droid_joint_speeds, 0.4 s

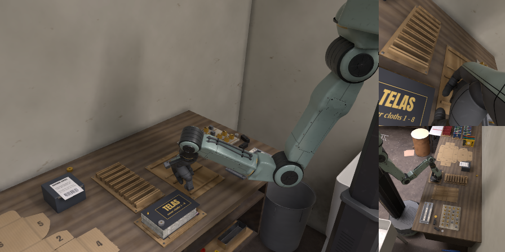R joints -56 12 103 -28 -109 50, 398 339 85, -23 -14 -96, 96 -16 -21, 16, tips 22 32 129, 23 81 130, 8 52 89, -13 48 80. Torso joints 756. Base. Camera -426 928 899, 71 -52 -48, -57 -82 3

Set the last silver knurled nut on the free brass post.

[0.65, -0.07, 0.10, 0.32, 0.06, -0.83, 0.86, 0.000, 0.000, 0.000, 0.000, 0.000, 0.000, 0.000, 0.000, 0.000, 0.000, 0.000, 0.000, 0.000, 0.000, 0.000, 0.000]
